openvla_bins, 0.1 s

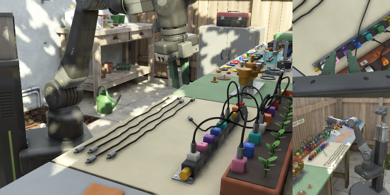R 94 -42 891, 16 91 38, 82 -33 47, 24. Base. Camera 405, 1 -96 -28

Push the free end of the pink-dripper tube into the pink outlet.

137 129 149 141 133 140 55 128 128 128
